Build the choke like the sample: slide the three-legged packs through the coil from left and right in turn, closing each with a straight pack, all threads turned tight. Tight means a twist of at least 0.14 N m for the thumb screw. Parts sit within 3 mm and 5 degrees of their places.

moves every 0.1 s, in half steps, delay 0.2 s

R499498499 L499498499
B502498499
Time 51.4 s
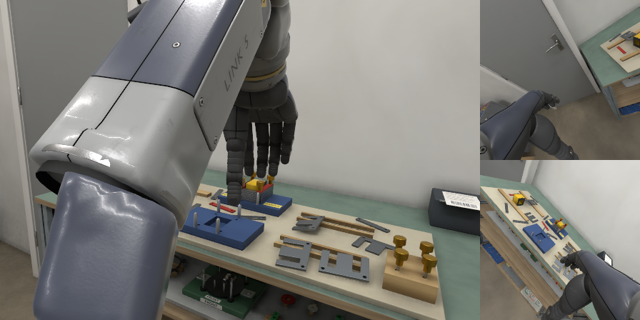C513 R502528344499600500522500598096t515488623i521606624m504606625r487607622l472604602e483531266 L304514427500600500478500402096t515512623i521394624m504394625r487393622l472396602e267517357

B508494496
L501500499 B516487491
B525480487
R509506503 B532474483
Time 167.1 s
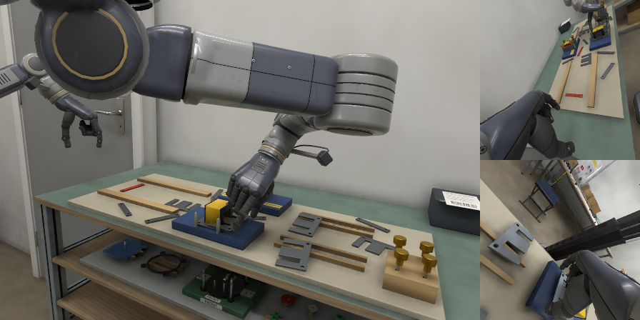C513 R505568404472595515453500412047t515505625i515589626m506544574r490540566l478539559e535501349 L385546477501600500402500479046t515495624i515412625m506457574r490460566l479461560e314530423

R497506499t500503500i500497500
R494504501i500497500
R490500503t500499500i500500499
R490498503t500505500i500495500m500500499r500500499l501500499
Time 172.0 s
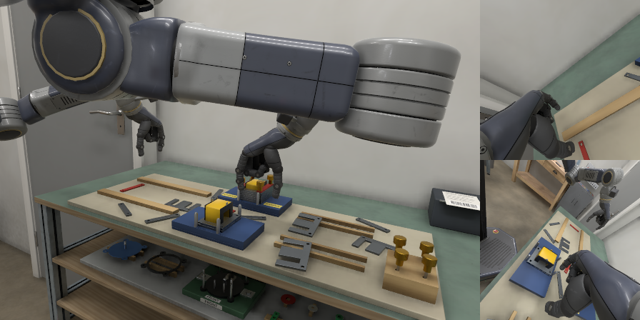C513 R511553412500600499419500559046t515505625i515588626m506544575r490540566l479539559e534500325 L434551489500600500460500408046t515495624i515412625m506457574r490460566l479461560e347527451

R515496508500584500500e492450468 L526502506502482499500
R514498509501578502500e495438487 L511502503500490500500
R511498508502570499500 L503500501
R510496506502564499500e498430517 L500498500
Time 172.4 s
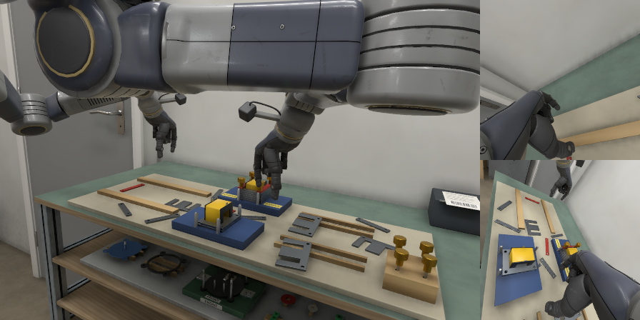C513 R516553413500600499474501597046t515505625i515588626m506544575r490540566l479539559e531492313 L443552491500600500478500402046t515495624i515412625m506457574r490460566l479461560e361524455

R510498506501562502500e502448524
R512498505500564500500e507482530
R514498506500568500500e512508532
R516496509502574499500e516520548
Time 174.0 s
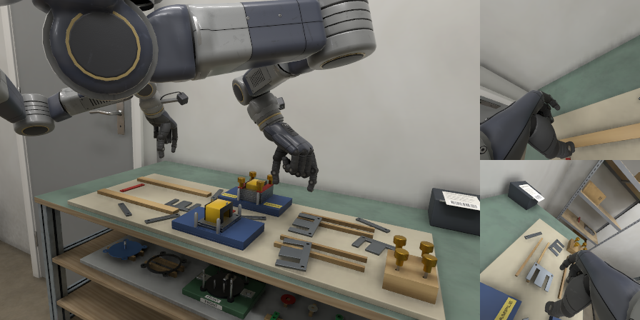C513 R531552421500600500582500443046t515505625i515589626m506544575r490540566l479539559e530479364 L443552491500600500479500402046t515495624i515412625m506457574r490460566l479461560e363524456

R500498500500506500500
R499500498
hold
hold
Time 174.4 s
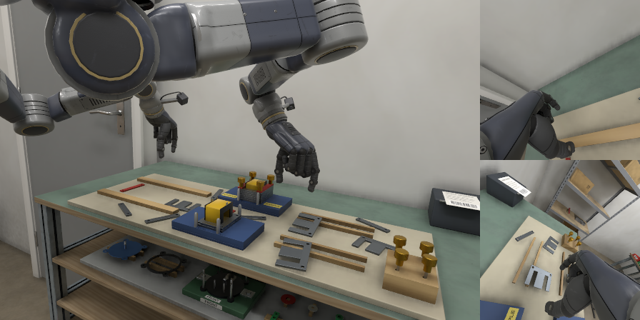C513 R532552421500600500574500433046t515505625i515589626m506544575r490540566l479539559e528477368 L443552491500600500479500402046t515495624i515412625m506457574r490460566l479461560e363524456

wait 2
B500493500
B499481500
B499467501
B498455501
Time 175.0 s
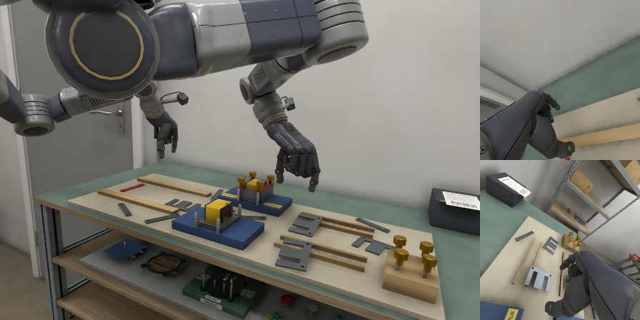C513 R533551421501600500574499433046t515505625i515589626m506544575r490540566l479539559e529477367 L444552491501600500479500402046t515495624i515412625m506457574r490460566l479461560e363524455

B498448500
B498445500
B498447501
B498453501
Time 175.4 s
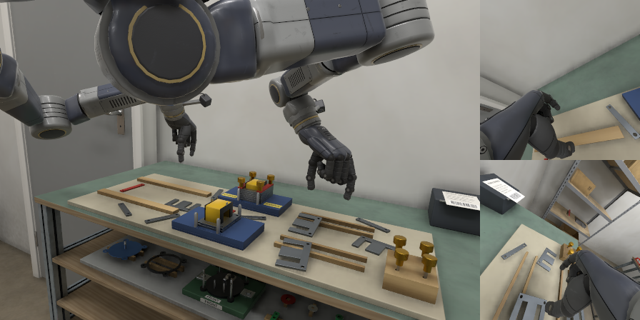C513 R552552410500600500574500433046t515505625i515589626m506544575r490540566l479539559e545477358 L463552480500600500479500402046t515495624i515412625m506457574r490460566l479461560e379524446

B499463500
B499475500
B500488500
hold
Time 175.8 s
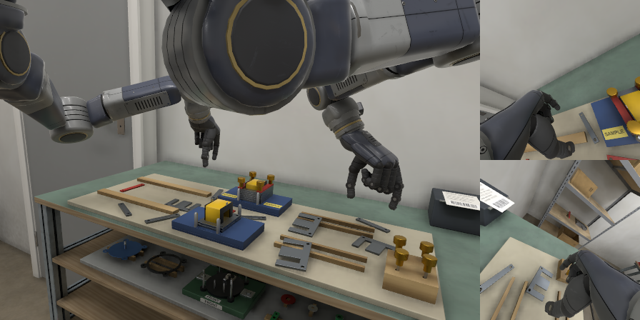C513 R569552400500600500575500433046t515505625i515589626m506544575r490540566l479539559e564477348 L480551470500600500479500402046t515495624i515412625m506457574r490460566l479461560e397524435

hold
hold
hold
hold
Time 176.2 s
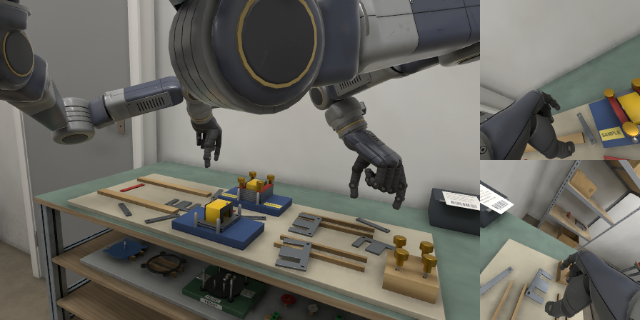C513 R569551401500600500575500433046t515505625i515589626m506544575r490540566l479539559e566477347 L480552470500600500479500402046t515495624i515412625m506457574r490460566l479461560e400524434

hold
hold
hold
hold
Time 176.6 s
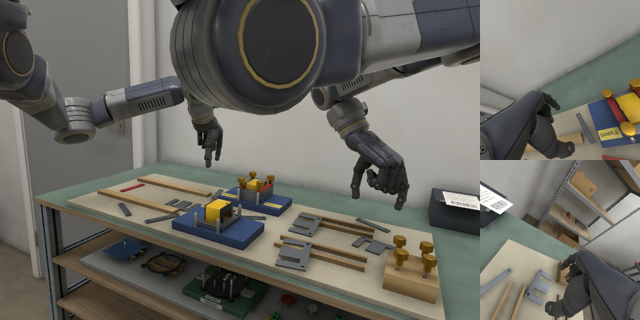C513 R570552400500600500575500433046t515505625i515589626m506544575r490540566l479539559e566477347 L481552469500600500479500402046t515495624i515412625m506457574r490460566l479461560e400524434

hold
hold
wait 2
R501504497 L501504497
R507512496 L505512497
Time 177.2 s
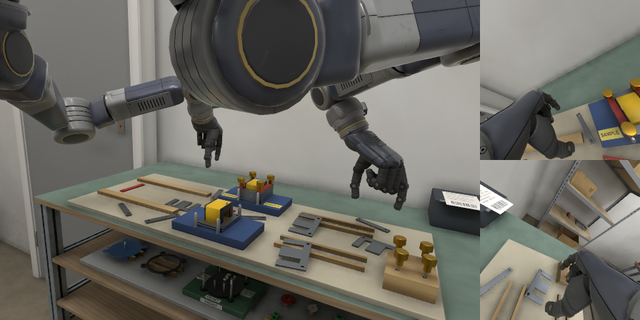C513 R570552400500600500575500433046t515505625i515589626m506544575r490540566l479539559e566477347 L481552470500600500479500402046t515495624i515412625m506457574r490460566l479461560e400524434

R515524494 L510526497
R520534494 L512538498
R516528496500502500500 L516550496
R510516497 L518558495
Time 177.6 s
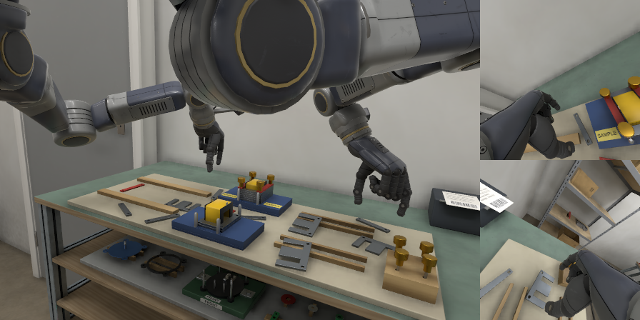C513 R572556399500600500575500433046t515505625i515589626m506544575r490540566l479539559e567479346 L483556469500600500479500402046t515495624i515412625m506457574r490460566l479461560e401525433

R501506497 L514558497e509518491
L508550498e505514493
R497498499 L504536498e503512492
L501524497
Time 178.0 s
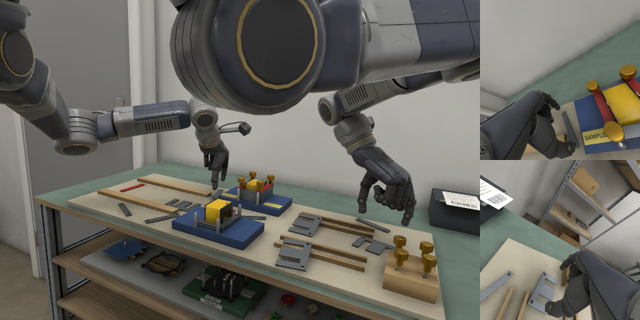C513 R574559399500600500574500433046t515505625i515589626m506544575r490540566l479539559e567482346 L486569469500600500479500402046t515495624i515412625m506457574r490460566l479461560e403530431

L499514498
L499510498
L497506499
L497504499
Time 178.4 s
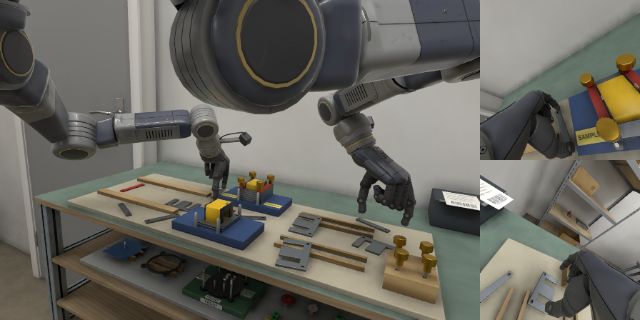C513 R574559399500600500574500433046t515505625i515589626m506544575r490540566l479539559e567482346 L487574469500600500479500402046t515495624i515412625m506457574r490460566l479461560e403532429

hold
L499504498
hold
hold
hold
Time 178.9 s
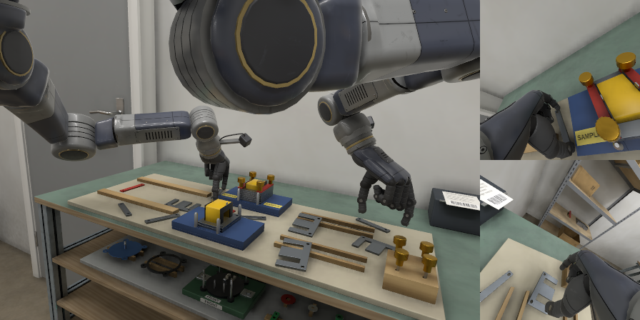C513 R574559399500600500574500433046t515505625i515589626m506544575r490540566l479539559e567482346 L487574469500600500479500402046t515495624i515412625m506457574r490460566l479461560e403533429

hold
hold
R497498499
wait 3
Lt500494500i500506500
hold
Li500506500
L496504497t500495500i500501500
Li500505500
Lt500488500i501513500m500500498r500500498l500500498
Lt501480499i502521499m500500497r500500497l501500497
Lt501478498i502523498m500500497r500500497
Lm500500497r500500497l501499497
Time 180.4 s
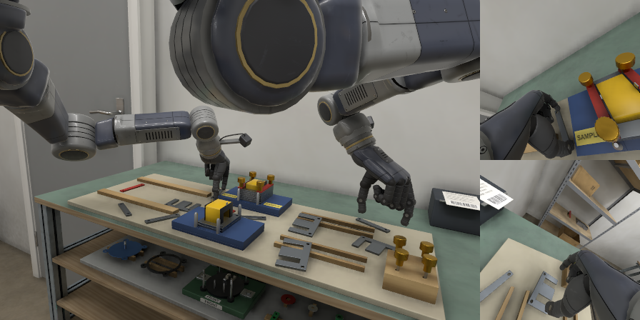C513 R574559399500600500574500433046t515505625i515589626m506544575r490540566l479539559e567482346 L487574469500600500479500402042t515492624i515413625m506457574r490460565l479461559e403533429

Lm500500497r500500497
L497502499m500500497r500500497l500500498
L497498499m500500497r500500497l500500498
L496492497
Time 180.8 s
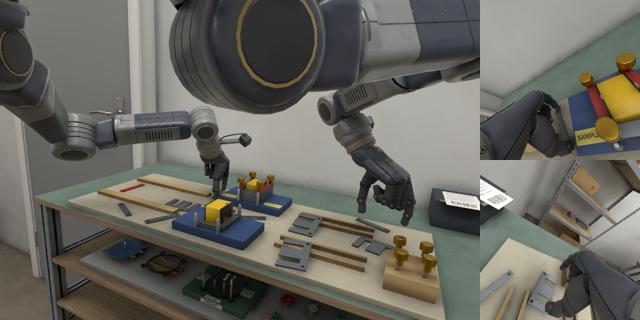C513 R574559399500600500574500433046t515505625i515589626m506544575r490540566l479539559e567482346 L487574469500600500479500402042t515492624i515414625m506456569r490460561l479460555e403533429

L496484497m500500497r500499497l500499498
L497474495500510500500
L497466486500526500500m500500497l500499498
L494458476499544498500m500499498r499499499e460486505
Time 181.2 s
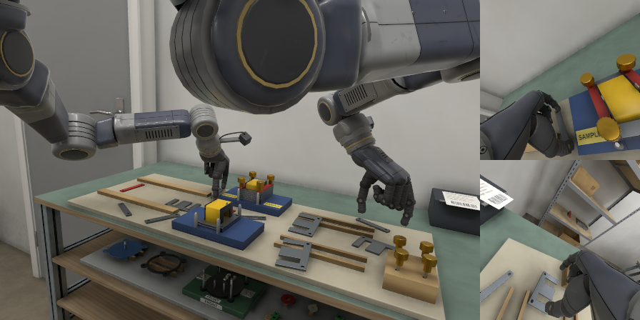C513 R574559399500600500574500433046t515505625i515589626m506544575r490540566l479539559e567482346 L487573469500600500479500402042t515492625i515414625m506456566r490460558l479460553e403532429

L491450466501562497500e446480506
L490446460501576497500e443478503
L491448457498582496500r500498499l500499500e449476502
L490452455498584496500e457478500
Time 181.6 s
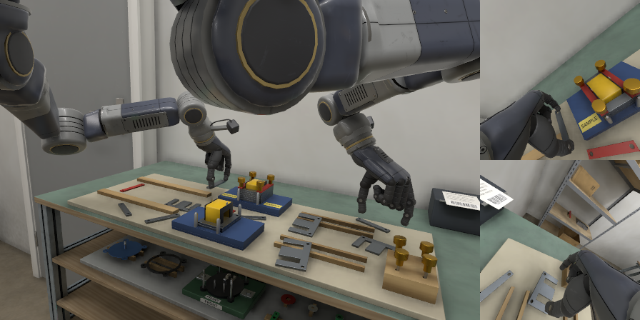C513 R574559399500600500574500433046t515505625i515589626m506544575r490540566l479539559e567482346 L486564464501600500449500414042t515492625i515414625m506456563r490458557l478459551e395529430

L492458455500586496500e469480501
L492464455500590496500
L490468455500590496500
L491474453502590495500
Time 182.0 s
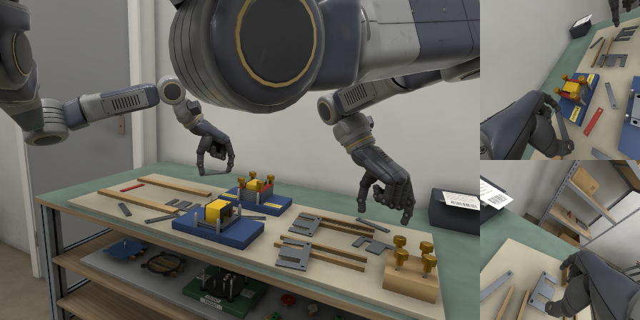C513 R574559399500600500574500433046t515505625i515589626m506544575r490540566l479539559e567482346 L484554454502600499407502462042t515492625i515414625m506455563r490457556l478458551e385524430

L492480450502592495500
L490486451502592495500e539486518
L490492451502592495500e544482520
L491498453503592496500e554484517
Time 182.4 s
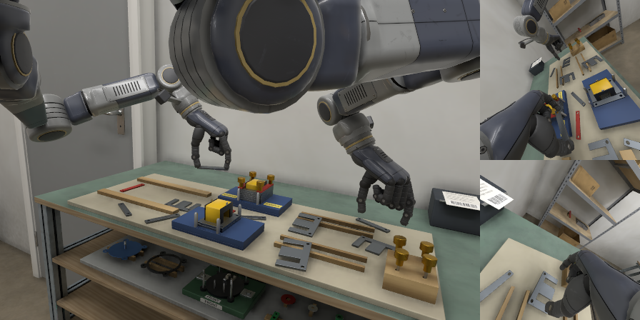C513 R574559399500600500574500433046t515505625i515589626m506544575r490540566l479539559e567482346 L482548444505600498405505531042t515492625i515414625m506455563r490457556l478458551e387522432

L491504453504592495500e560484516
L490512451504590495500e558486512
L490520451504590495500e559486509
L491532453506588494500e552468513
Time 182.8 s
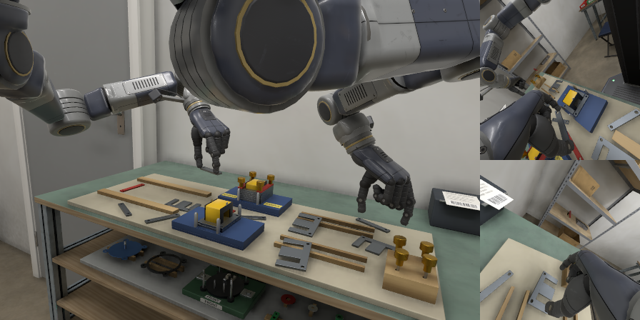C513 R574559399500600500574500433046t515505625i515589626m506544575r490540566l479539559e567482346 L480548434507600497448506585042t515492625i515414625m506455563r490457556l478458551e397519436

L492542455506584494500e544452515
L491548462504574495500e540456511
L493550470503558496500e535482502
L493542479503540496500e526502498
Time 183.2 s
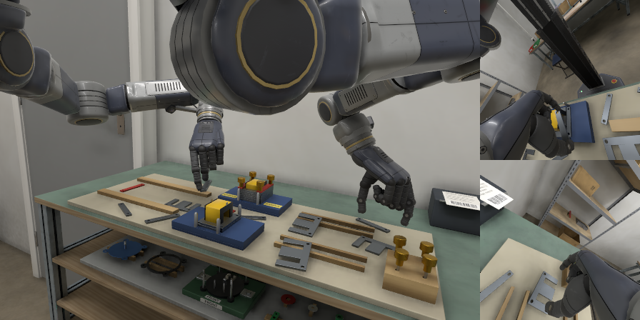C513 R574559399500600500574500433046t515505625i515589626m506544575r490540566l479539559e567482346 L479555423508600496514503599042t515492625i515414625m506455563r490457556l478458551e408512438

L495530487501524497500e516508496
L496518493501512497500
hold
hold
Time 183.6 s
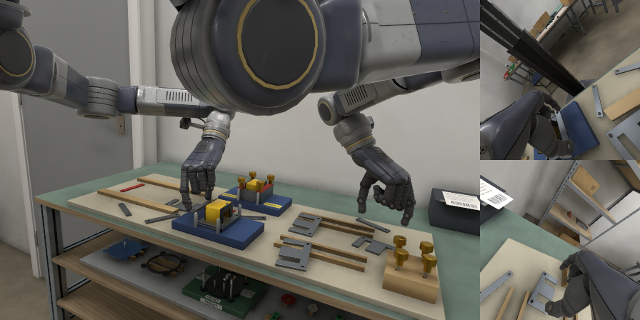C513 R574559399500600500574500433046t515505625i515589626m506544575r490540566l479539559e567482346 L478564419509599495546501589042t515492625i515414625m506455563r490457556l478458551e414511438

hold
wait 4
L499500498
L502502499
R500504500 L505508497500498500500
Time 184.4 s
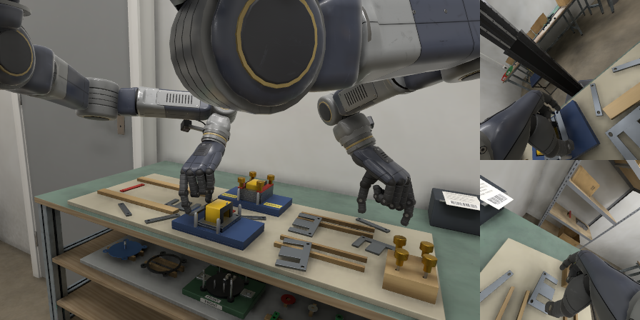C513 R574559399500600500574500433046t515505625i515589626m506544575r490540566l479539559e567482346 L478565418509599495547500588042t515492625i515414625m506455563r490457556l478458551e414511438

R504512503 L509512495
R506524508500498500500 L511510494
R507534510e495520516 L508506494
R506542508500498500500e493520517 L506504494
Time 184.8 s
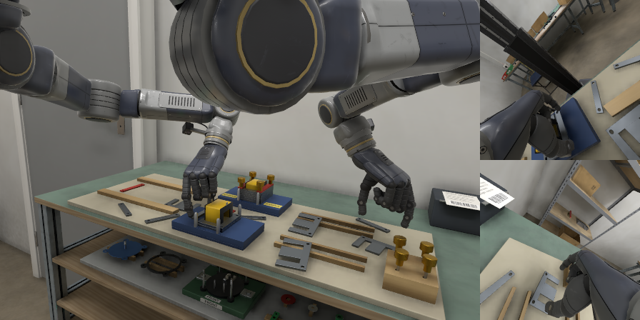C513 R575561400500600500574500433046t515505625i515589626m506544575r490540566l479539559e567483347 L479567418509599495546500589042t516492625i515414625m506455563r490457556l478458551e415512438

R506544506 L504502498t500479498
R502536504 Lt500485499i501517499m500500502r500501502l501501501
R500522500 Lt499496500i500506500m500501507r500502505l501503503
R497514499 Lt499504500i500498500m500501508r500504507l500502505
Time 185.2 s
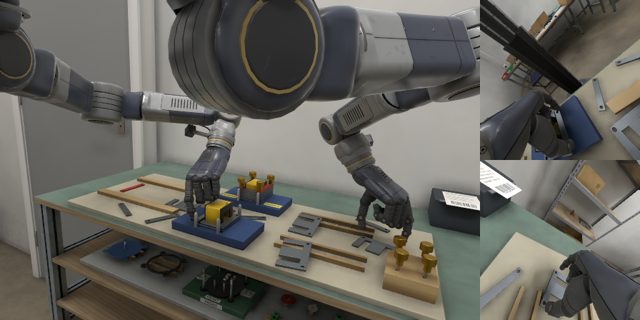C513 R577571402500600500575500434046t515505625i515589626m506544575r490540566l479539559e566488350 L481568417509599495546500589042t516491625i515413625m506455563r490457556l478458551e417513437

R497508499 Lt499505500i500497500m500500506r500502507l500501504
R499508498 L497498499m500500505
R499506498 L496496500499500498500r500499503l501500502
Ri500499500 L490496503493500488500
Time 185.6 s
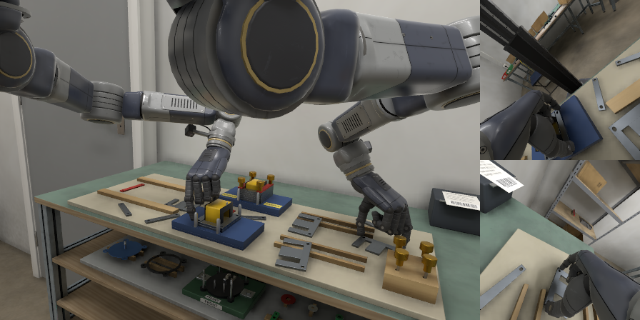C513 R577574402500600500575500434046t515505625i515589626m506544575r490540566l479539559e566490350 L481568417509599495546500589046t515495625i515411626m506456572r490460564l478460556e417513437

Rt500506500i500493500m500500498r500500498l500500499 L484500504488500477500r500500501l500500502e454514499
Rt501514500i501486500m500500497r500500497l500500497 L482502505486502473500l500500502
Rt501521498i502479498m500500497r500500497 L485502506487502475500t500497500i500504500
Rt501520498i501480498m500500497r500500497l501500497 L490504503492500484500t500496500i500505500
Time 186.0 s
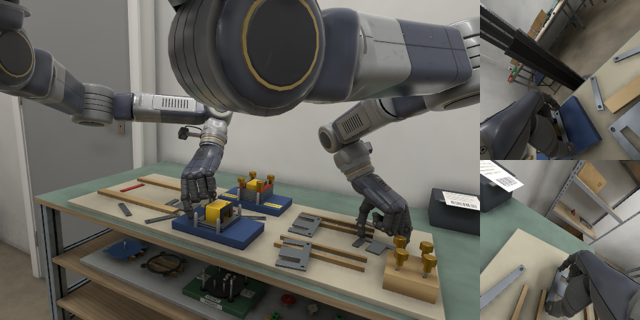C513 R577574402500600500575500434043t515507625i515586626m506544573r490540565l479539559e566491350 L479568418521597489546500589048t515496625i515411625m506457574r490460566l478460558e411515438

Rm500500497r500500497 L496504502
Rm500500497r500500497l501501498 L500506500t500497500i500504500
Rm500500497r500500497l500500498 L501506497t500497500
Rm500500497l500500498 L503502496t500497500
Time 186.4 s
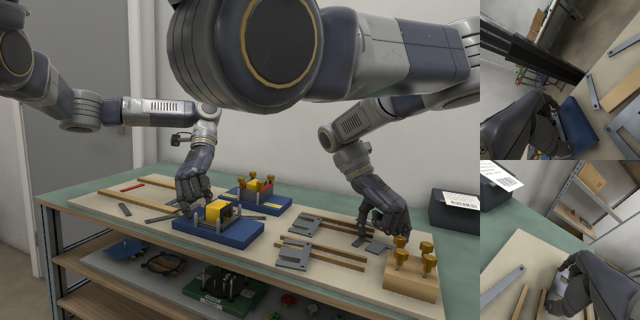C513 R577574402500600500575500434042t515508625i515585626m506544569r490540561l479539555e566491351 L478568419530594484547500588042t515493625i515415625m506457574r490460566l478460559e404518436

Rm500500497r500501497l500500498 L504500495t500501500
L506498494t500496500i500506500m500500499r500500499
Rm500500497l500501499 L506498494t500498500i500501500m500500501r499500500
L504500495t500494500i500506500m500500499r500500499
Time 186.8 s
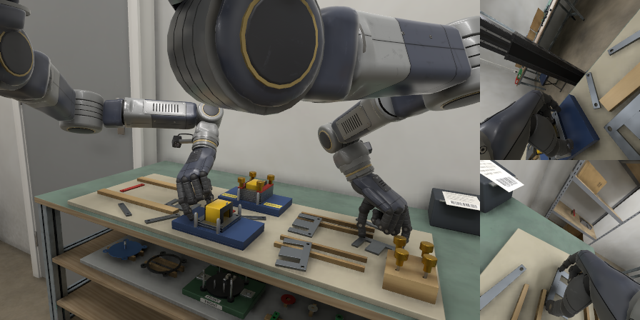C513 R577574402500600500575500434042t515508625i515585626m506544566r490540558l479540553e566490351 L479569418530594484547500588039t515491625i515418625m506457574r490460566l478460559e405519436

Rm500501498r499501499l500501499 L503500496t500500499i500497500m500500501r500500501
R498498496 Lt500501500
R498494496 L499498498t500504500i500494500
R499486498r500501499l500501499 L496496500t500507500i500492500
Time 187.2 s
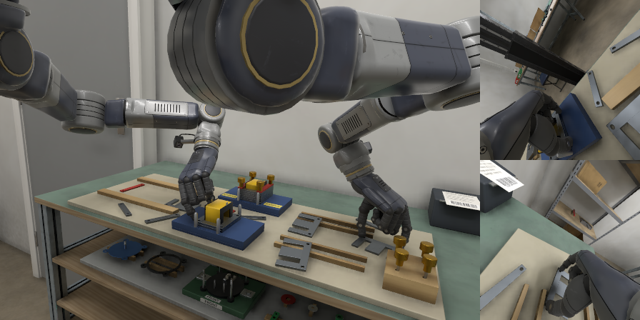C513 R577574402500600500575500434042t516508625i515585626m506544563r490541557l478541552e566490351 L480569418530594484547500588033t515487624i515421626m506457574r490460566l478460559e406519436

R497476499 L490490503502500504500t500507500
R496474497 L490478503506500511500
R497474499 L494468501509500518500t500502500e524464512
R499472498 L499456498513500525500e539450513
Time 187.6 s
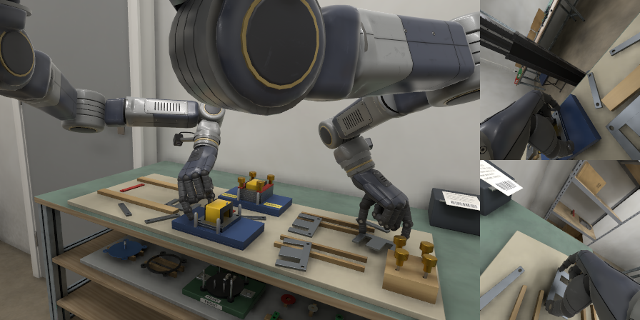C513 R577571402500600500575500434043t516508625i515585626m506545563r490542556l478542551e566489350 L479568418528595485547500588045t515494624i515412626m506457575r490460567l478460559e406518436

R499472498 L504448495516500530500e554436512
R499480498 L507452492514500527500e552432509
R499488498 L507462492512500519500e543438504
R499492498 L504474495507500512500e532452501
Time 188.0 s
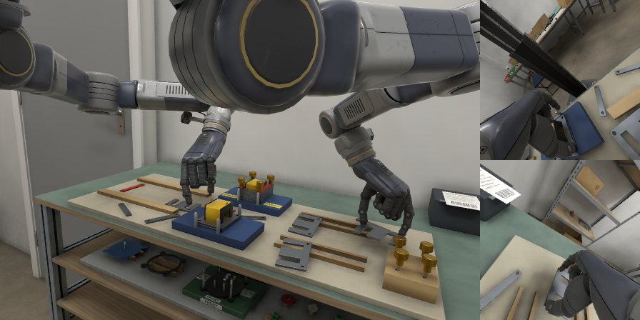C513 R577566402500600500575500434043t516508625i515585626m506545563r490542556l478542551e566486349 L479558418509600495547500588046t515495624i515412626m506457575r490460567l478460559e414508439

L503484496504500507500e520474499
L499492498e511490499
Le504494500
hold
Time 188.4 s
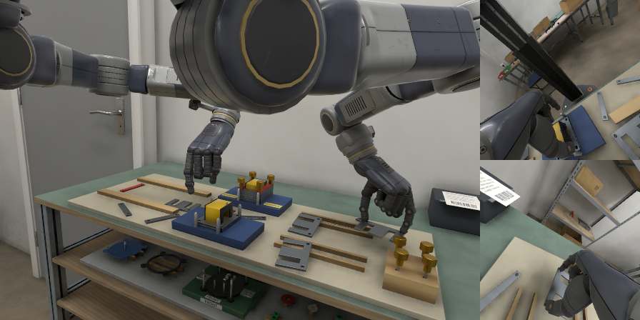C513 R577565402500600500575500434043t516508625i515585626m506545563r490542556l478542551e567485349 L480553418500600500547500589046t515495624i515412626m506457575r490460567l478460559e420497440

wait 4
L496500497
hold
hold
R488492499500496500500 L492498502500494500500
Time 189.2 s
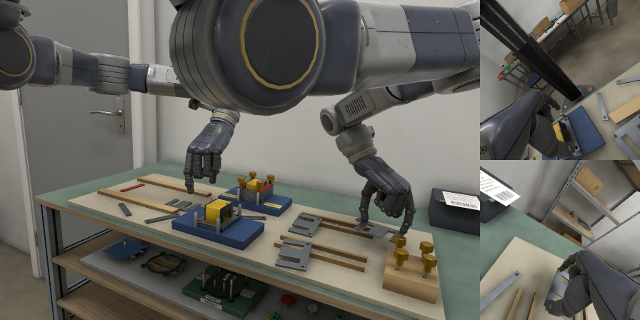C513 R577565402500600500575500434043t516508625i515585626m506545563r490542556l478542551e567485349 L480553418500600500547500588046t515495624i515412626m506457575r490460567l478460559e420496440

R479486502500490500500 L486498507500484500500
R461476507500482500500 L474496516500470500500
R440468511500472500500e493476508 L461494525500456500500
R419462513500462500500e488466515 L448492534500442500500
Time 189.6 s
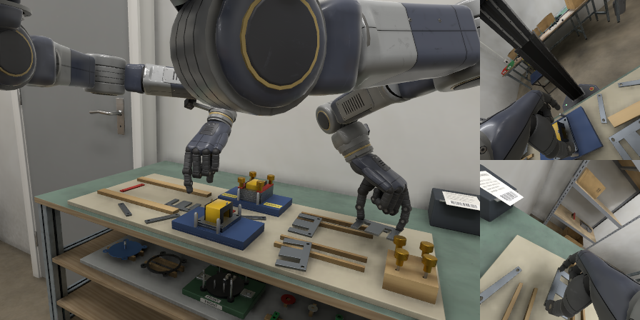C513 R574563402500600500578500438043t516508625i515585626m506545563r490542556l478542551e566484349 L478553419500600500539500592046t515495624i515412626m506457575r490460567l478460559e418497440

R405458516500456500500e485470519 L440490541500430500500
R398462517500452500500e480474526 L437490543499424498500
R398468517500450500500e477478530 L437490543499424498500
R398472520500450500500e475482534 L438490542500424500500e389496461
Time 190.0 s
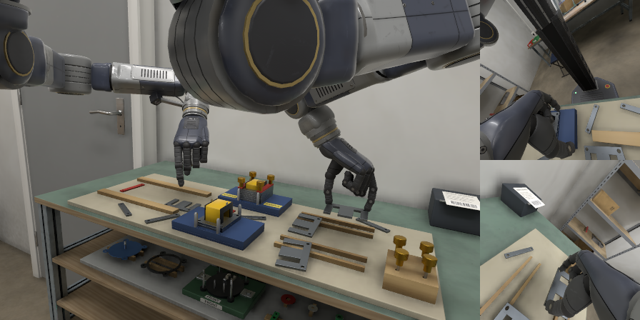C513 R555555406500600500593500464043t516508625i515585626m506545563r490542556l478542551e564478351 L466551427500600500491500600046t515495624i515412626m506457575r490460567l478460559e397497441

R397476518500450500500e472486537 L440490541500426500500e397494455
R398482517500450500500e469490539 L440490541500426500500e404496447
R397484518501450502500e467492540 L438490542500424500500e408494442
R397488518499450503500e463496542 L438490542500424500500e418490435
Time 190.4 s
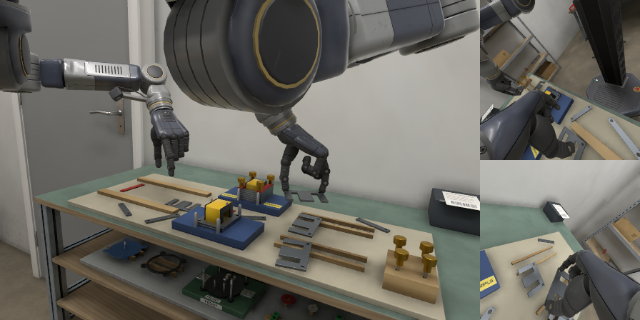C513 R532550411501600500600499503043t516508625i515585626m506545563r490542556l478542551e559473358 L453549437500600500438500578046t515495624i515412626m506457575r490460567l478460559e371497433

R397494518500450500500e460498544 L440490541501426502500e429488434
R397498518500450500500e458502545 L440490541501426502500e437484436
R398502517500448500500e459508542 L442490540500426500500e444480437
R398510517501448502500e455510539 L450490533500436500500e459478447
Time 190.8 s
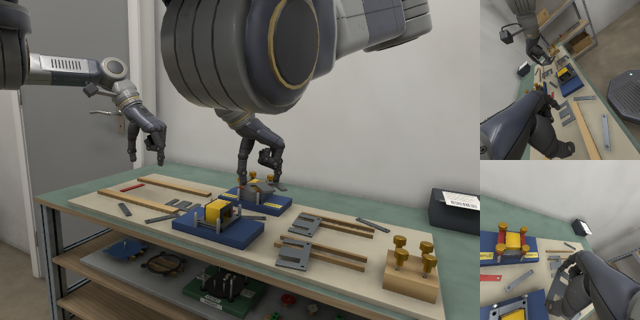C513 R509548415501600500591500541043t516508625i515585626m506545563r490542556l478542551e550472368 L439547447500600500405500530046t515495624i515412626m506457575r490460567l478460559e352495419

R400516517501450502500e453512539 L461492525500450500500e474480459
R403524517500452500500e453520539 L475494518500466500500
R406536515500454500500e452526537 L485496510500480500500
R425546512501464502500e457530530
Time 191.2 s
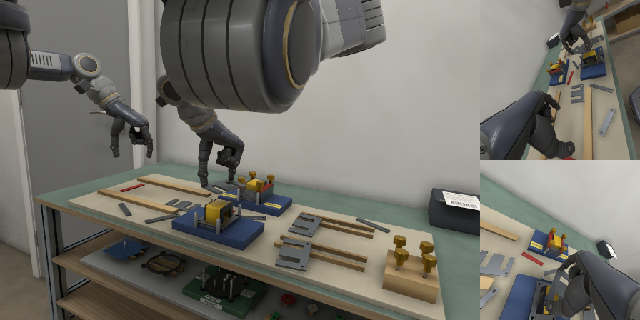C513 R486551420500600500568500573043t516508625i515585626m506545563r490542556l478542551e540474378 L428546454500600500401500485046t515495624i515412626m506457575r490460567l478460559e342490406

R450548508501474502500e470530520 L499500498501498502500
R477540503501486502500e481526512
R493528499
R498512496
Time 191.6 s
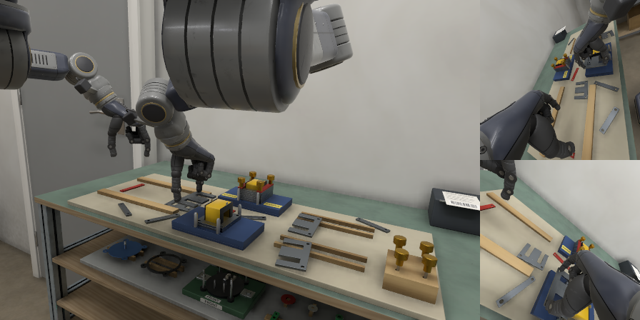C513 R471561423500600500548500588043t516508625i515585626m506545563r490542556l478542551e530480384 L427546456500600500402500479046t515495624i515412626m506457575r490460567l478460559e341489404

R500502496500500500500
hold
hold
hold
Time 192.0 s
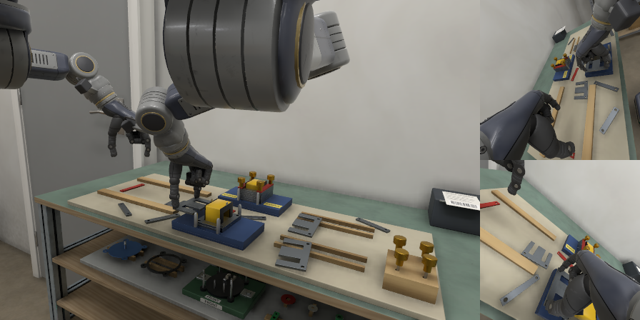C513 R470564423500600500547500588043t516508625i515585626m506545563r490542556l478542551e529483385 L427546455500600500402500479046t515495624i515412626m506457575r490460567l478460559e341489404

hold
R504498498 L503496496
L504496495
R503498496
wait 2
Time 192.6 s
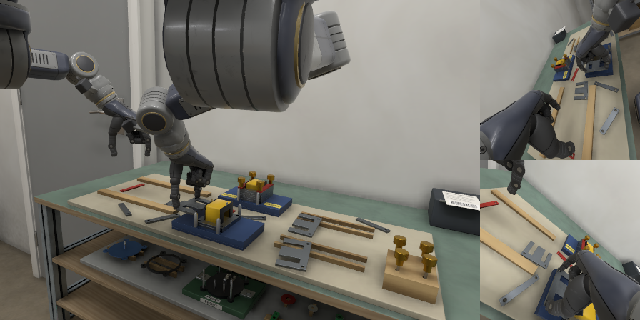C513 R471564423500600500547500588043t516508625i515585626m506545563r490542556l478542551e529483385 L427545455500600500402500479046t515495624i515412626m506457575r490460567l478460559e341488404

hold
R501500497
R501504497
R506508494499498498500
R511508492
R515504490
